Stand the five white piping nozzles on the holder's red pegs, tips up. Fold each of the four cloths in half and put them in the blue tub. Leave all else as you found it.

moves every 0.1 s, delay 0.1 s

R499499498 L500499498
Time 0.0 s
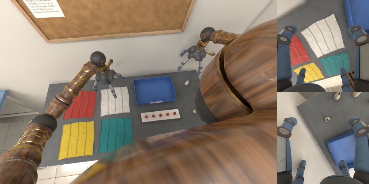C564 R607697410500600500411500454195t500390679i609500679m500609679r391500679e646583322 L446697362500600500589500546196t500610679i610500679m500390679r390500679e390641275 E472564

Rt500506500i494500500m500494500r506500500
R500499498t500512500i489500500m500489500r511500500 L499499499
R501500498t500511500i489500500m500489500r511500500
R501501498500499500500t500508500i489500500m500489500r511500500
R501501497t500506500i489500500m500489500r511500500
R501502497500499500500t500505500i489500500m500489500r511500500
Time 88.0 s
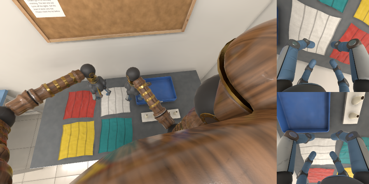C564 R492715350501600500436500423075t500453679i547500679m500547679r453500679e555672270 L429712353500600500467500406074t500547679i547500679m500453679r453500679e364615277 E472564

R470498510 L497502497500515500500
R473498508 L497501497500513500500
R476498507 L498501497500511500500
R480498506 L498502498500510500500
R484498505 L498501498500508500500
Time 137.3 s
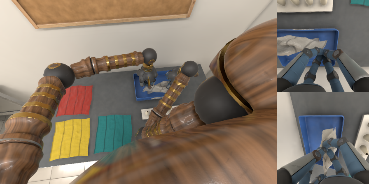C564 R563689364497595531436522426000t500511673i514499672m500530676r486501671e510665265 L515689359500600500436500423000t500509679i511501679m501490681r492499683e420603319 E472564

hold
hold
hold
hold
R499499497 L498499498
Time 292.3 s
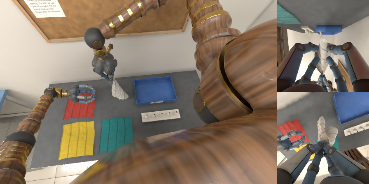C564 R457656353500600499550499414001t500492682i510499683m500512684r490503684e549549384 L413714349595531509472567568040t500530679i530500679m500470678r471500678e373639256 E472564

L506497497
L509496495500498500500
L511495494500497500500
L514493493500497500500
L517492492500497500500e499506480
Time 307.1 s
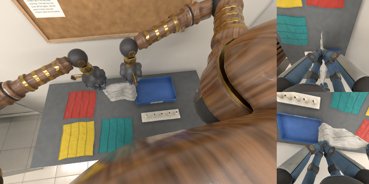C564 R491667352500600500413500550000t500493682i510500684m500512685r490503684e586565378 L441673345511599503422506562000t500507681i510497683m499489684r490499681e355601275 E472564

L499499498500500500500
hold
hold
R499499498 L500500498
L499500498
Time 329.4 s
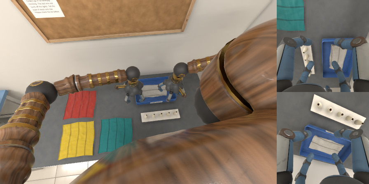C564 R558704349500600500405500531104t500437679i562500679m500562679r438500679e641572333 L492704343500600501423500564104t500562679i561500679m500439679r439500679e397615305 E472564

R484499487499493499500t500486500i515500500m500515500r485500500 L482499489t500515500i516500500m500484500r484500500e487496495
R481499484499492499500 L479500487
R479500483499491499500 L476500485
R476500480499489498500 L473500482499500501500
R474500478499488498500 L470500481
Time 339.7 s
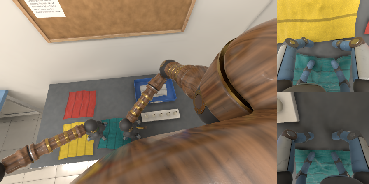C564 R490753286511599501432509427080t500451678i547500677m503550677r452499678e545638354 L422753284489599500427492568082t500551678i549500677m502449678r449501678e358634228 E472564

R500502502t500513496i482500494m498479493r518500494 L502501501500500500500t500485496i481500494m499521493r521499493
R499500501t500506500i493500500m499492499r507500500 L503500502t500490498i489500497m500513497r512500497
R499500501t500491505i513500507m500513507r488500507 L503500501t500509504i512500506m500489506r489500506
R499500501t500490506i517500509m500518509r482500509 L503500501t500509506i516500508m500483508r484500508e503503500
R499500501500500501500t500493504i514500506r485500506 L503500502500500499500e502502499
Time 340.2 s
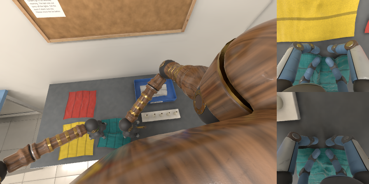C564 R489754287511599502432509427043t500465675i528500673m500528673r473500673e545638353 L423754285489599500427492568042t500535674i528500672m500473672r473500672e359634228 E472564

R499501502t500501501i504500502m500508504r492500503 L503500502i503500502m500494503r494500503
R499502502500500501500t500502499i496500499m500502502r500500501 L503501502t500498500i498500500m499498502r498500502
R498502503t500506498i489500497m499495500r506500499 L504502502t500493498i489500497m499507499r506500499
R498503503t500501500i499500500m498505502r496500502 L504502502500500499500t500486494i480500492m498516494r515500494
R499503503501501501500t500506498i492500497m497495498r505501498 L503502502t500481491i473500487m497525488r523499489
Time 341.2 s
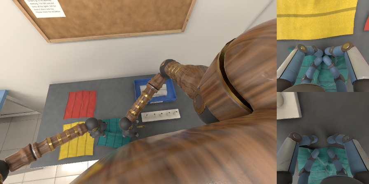C564 R488754289509600502432508427045t500465677i530500676m502530676r471500676e546638354 L424755287491600500427493568022t500525673i517500670m500483670r483500670e359635229 E472564

Rt500495502m498514505r488500504 Lm500490504r489500504
Rm498515505r490500503 Lm500491503r491500503
Rm498515506r490500504 Lm500490504r491500504
Rm498516505r490500503 Lm500490504r490500504
Rm498516506r490500504 Lm500489504r489500504
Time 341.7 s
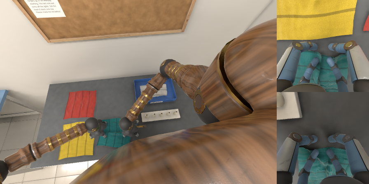C564 R488754289509600502432508427049t500463679i537500679m500531677r467500677e546638354 L424754287491600500427493568051t500538679i537500678m500467677r467500677e359635229 E472564

Rm499517506r490500504 Lm500489504r489500504
Rm499518506r489500504 Lm500488504r488500504
Rm499519506 Lm500488504
Rm499520506r488500504 Lm500487504r488500504
Rm499521506 Lm500487504r488500504
Rm499521506r487500504 Lm500487504r487500504
Rm500522506 Lm500487504r487500504
Rm500522506r487499504
Rm500523506r487499504 Lm500487504
Rr486499504 Lt500499500m500490504r491500504
Rm500524506 L503503500i499500500m500498501r499500501
Rm500524507r486499505 L504502501t500493497i491500497m500508497r508500497
Rm501524507 L504502501500500500500t500488495i483500493m499517493r516500493
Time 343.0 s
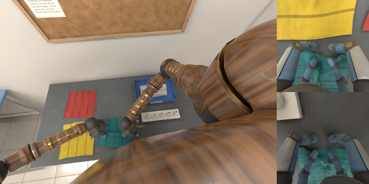C564 R488754289509600502432508427052t500463678i537500679m499535678r464501678e546637355 L424754287491600500427494568053t500537679i536500678m501464678r465500678e359635229 E472564

Rm501525507r486499505 L503502501t500484492i477500489m499523489r522500489
L502501501t500489495i484500492m500517492r517500492
Rm501525506r485498504 L502500502500500499500t500507505i510500507m500490507r490500507
Rm502526506 L502499502t500509507i513500510m500487510r487500510
L502499501t500506506i510500508m500490508r490500508
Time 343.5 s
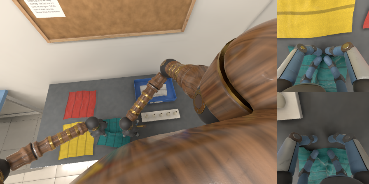C564 R488754289508600502432507427053t500463678i537500679m499536678r464501679e546637354 L425755288492600500427494568029t500526675i522500674m500478674r478500674e360636230 E472564

R499504499r485497504 L503500501t500499502i500500503m500498504r499500503
R499502499 L503501501500500499500t500496500i496500500m499500502r501500501
R498500499m502526506 L503501502t500495500i495500500m498501502r502499502
R498498498t500498500i502500500m502526505r485498503 L502502502t500495500i495500500m498501502r502499501
R497495497t500497500i503500500m502524504 L502502503501500499500t500495500i495500500m497502501r503499501
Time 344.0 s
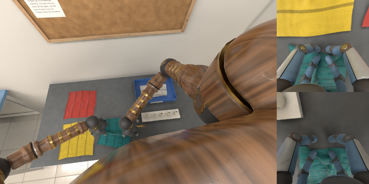C564 R487753289509600502432508427060t500463678i537500679m500543680r456499681e546637355 L426754289493600499427496568028t500525679i524500679m503478677r478501678e360636231 E472564

R496491496t500498500m502519503r493499500 L502502503t500495500i495500500m496497501r502499501
R495489496t500497500i504500500m501511500r502501498 L502502503t500495500i495500500r503499501
R493487496t500497500m499491497r508502497 L503502502t500498499i496500498m496502500r502500499
R492489495t500495500i505500500m499484496r506502498 L503502502t500493496i488500494m496512496r510500495
R491492494m499484496r504501498 Lt500497500i497500500m496500502r502500501
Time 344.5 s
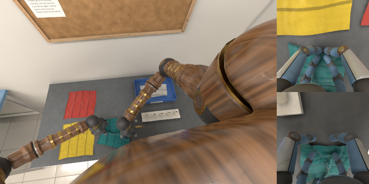C564 R485747287509600502432508427080t500458678i541500679m501558682r453499680e544637355 L427754290494600500427496568019t500519678i517500678m504480677r484500677e361636231 E472564

R490496495r502500499 L501500502i499499502m497501502r501500502
R491499495m499495499 L501499501t500499502i500499503m498495503r499500503
R493500496 L502500500500500499500t500496501i496499501r503500501
R496500497 Lt500495500i495500500r504500500
R499500499 Lt500495500i494500499r505500500
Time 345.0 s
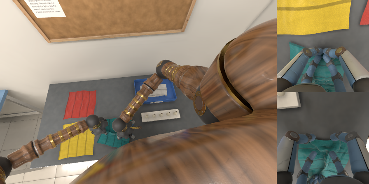C564 R480746285509600502432508427070t500455679i545500679m500545679r455500679e541638353 L428754291495600500427497568012t500514679i512500680m502482678r488500679e361636231 E472564

L501501499t500494500i492500501r505500500
Lt500494499i491500501r506500500
R501500499 Lt500492499i490500499r508500501
Lt500490499i496501498m499499500r510501499
Lt500488497i489501495m499506498r510501496
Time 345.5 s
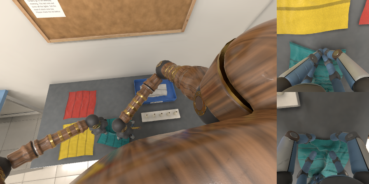C564 R479746285509600502432508427070t500455679i545500679m500545679r455500679e540639353 L427753291495600500427497568013t500512683i509499683m501479679r492499683e360636231 E472564

Lt500484490i478502489m500515493r520501490
Lt500477484i466502480m500525486r531501481
Lt500473480i460502474m500527483r538502475
Lt500473482i461502474
hold
hold
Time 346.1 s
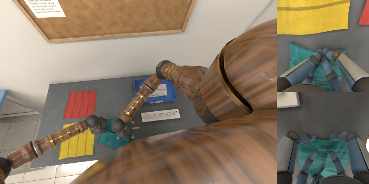C564 R479746285509600502432508427070t500455679i545500679m500545679r455500679e540639353 L427753291495600500427496568004t500510682i507498683m500486676r494498682e360636231 E472564

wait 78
L502501498
L502499498
L501498498
L501496499
L501494499
L501494499
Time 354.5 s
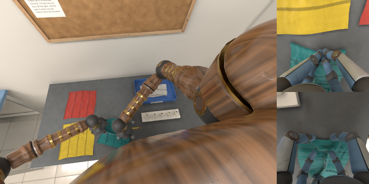C564 R479746285509600502432508427070t500455679i545500679m500545679r455500679e540639353 L428753290495600500427497568004t500510682i507498683m501486676r494498682e360635231 E472564

L501494500e500500498
L501493500
L501492499
L501493499t500478485i467502478m500520487r531501479
L501494500t500483489i479502482m500514492r520501483
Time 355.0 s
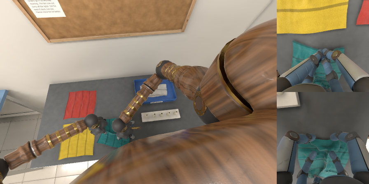C564 R479746285509600502432508427070t500455679i545500679m500545679r455500679e540639353 L428749290495600500427497568004t500510682i507498683m501486676r494498682e359634230 E472564

L501495500t500489492i487502488m500507496r513500489
Lt500495496i495502494m501499500r505500494
Li495501495m501498500
Lm501499500r506500496
Lt500495497
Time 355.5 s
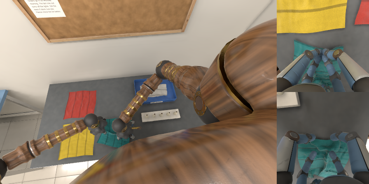C564 R479746285509600502432508427070t500455679i545500679m500545679r455500679e540639353 L428747290495600500427497568007t500510680i509498680m501484677r491497680e358634230 E472564

Rt500502500i498500500m500497500r502500500 L501499500i495502497r505501497
R499498499t500504500i495500500m500495500r505500500 L499497500t500502499i501502499m500498500r499501498
R496497499t500504500m500495500 L497494501t500515500i514502500m500491501r486501499
R492496498500500501500t500504500i495500500m500495500r505500500 L494491502501500499500t500521500i522502501m500487502r478501500
R489496497499500502500t500504500i496500500r504500500 L492489503501500498500t500518500i520501501
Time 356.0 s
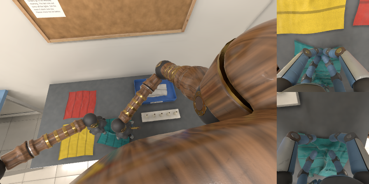C564 R478745285509600502432508427061t500459678i540500679m500540679r459500679e539639352 L427746291495600500427497568021t500518679i515499679m501478677r486497678e358633230 E472564

R486495496499501502500t500504499i493500498m500492498r507500498 L489486505500500497500i512500500r487501501
R485494496500501502500t500501500i499500500m500499500r501500500 L487483506500500496500i504500499m499498500r495501500
R484495496500501502500t500504499i494500498m500493498r506500498 L484482508500499495500t500500499e486484491
R485497495499501503500t500510496i486500494m500486494r514500494 L481482509500499493500t500499500i500501500r500501500e486483489
R486500495499501503500t500501500i499500500m500499500r501500500 L478482511500500490500
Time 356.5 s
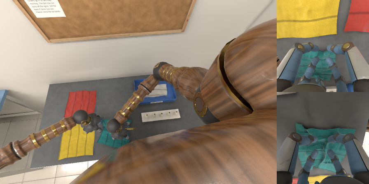C564 R469743283506600501430505428049t500464678i534500677m500533678r466500677e536640351 L419737295503600501426502567042t500531679i531499679m501470679r469498679e352625227 E472564

R488502496500501503500t500496502i506500503m500507502r494500503 L475483513501499488500
R490505497500501503500 L474485513501499486500i499500500r501501500
R492506497 L475487513501499485500t500499500i499500500m500501500
R494507498499501502500 L478488515501499484500
R496507498i501500500r499500500 L481488517501499484500r500501500
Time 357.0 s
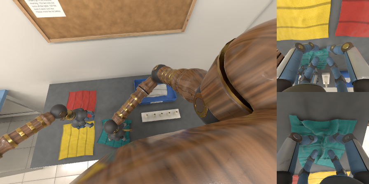C564 R463745281502600500429501429054t500463679i536500679m500537678r463500679e534642348 L406729302527596502428519567041t500530679i530500679m500470679r470499679e344613220 E472564

R499506499 L485489518502499485500
R501506499 L488490518502499485500
R501506500500500501500 L491491517501499485500
R501506499 L492491517501499486500
R501506499 L493492516501499487500
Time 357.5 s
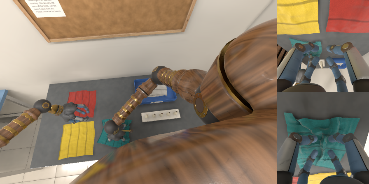C564 R462749281500600500429500430054t500463679i537500679m500537678r463500679e535643347 L400723312553584504435538566040t500530679i530500679m500471679r470500679e344614218 E472564

R501506500 L494493515501499488500
R501505500 L496494513501499490500
R501504499 L497495511501499491500
R501503499 L498496510501499492500
R501503500 L499497508501499493500
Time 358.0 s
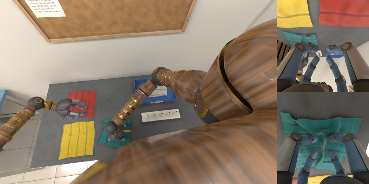C564 R462752280500600500429500430055t500463679i537500679m500537678r463500679e534644345 L397720320570572507443549566040t500530679i530500679m500471679r470500679e349621221 E472564

R501503500 L499497507500500494500
L500498505500500495500e503503511
R501501500 L500498504
L501499502500500499500
L501499501500500499500
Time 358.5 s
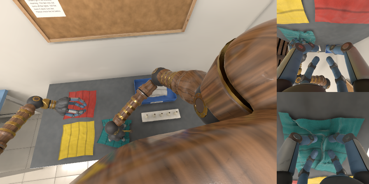C564 R462753281500600500429500430055t500463679i537500679m500537678r463500679e534645345 L396719323576565507447554566040t500530679i530500679m500471679r470500679e351624225 E472564

hold
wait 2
Rt500501500i498500500m500499500r502500500
Rt500506498i491500497m500492498r509500497
Rt500502500i498500500m500499500r502500500
Rt500505498i494500497m500494498r506500497
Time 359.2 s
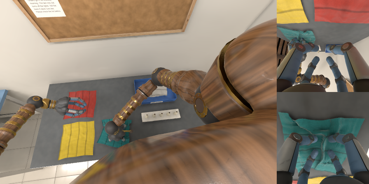C564 R462753281500600500429500430051t500464679i535500678m500535678r465500678e534645345 L396719323576564507448554566040t500530679i530500679m500471679r470500679e351625226 E472564

Rt500508497i488500495m500489495r512500495
Rt500499500i501500500m500501500r499500500
Rt500504499i494500498m500494498r506500498
Rt500497503i507500504m500506504r494500504
Rt500502500i497500500m500498500r502500500
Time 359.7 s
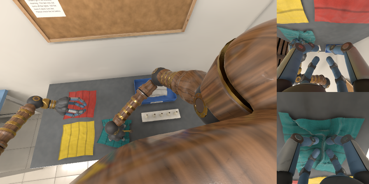C564 R462753281500600500429500430038t500470677i527500676m500528676r473500676e534645345 L396719323576564507448554566040t500530679i530500679m500471679r470500679e351625226 E472564

Rt500509496i487500495m500487495r513500495
Rt500499500i503500501m500503501r497500501
Rt500502499i498500499m500497499r502500499
Rt500495504i509500505m500508505r492500505
Rt500501500i497500500m500498500r502500500
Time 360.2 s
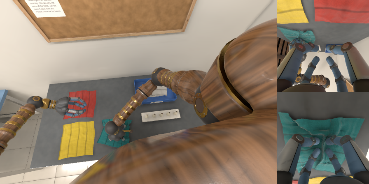C564 R462753281500600500429500430034t500472677i526500676m500526676r474500676e534645345 L396719323576564507448554566040t500530679i530500679m500471679r470500679e351625226 E472564

Rt500508496i487500494m500487494r513500494
Rt500499501i503500501m500502501r497500501
Ri505500503m500505503r495500503
Rt500499501i501500501m500501501r499500501
Rt500500501i502500502m500502502r498500502
Rt500504498i495500498m500495498r505500498
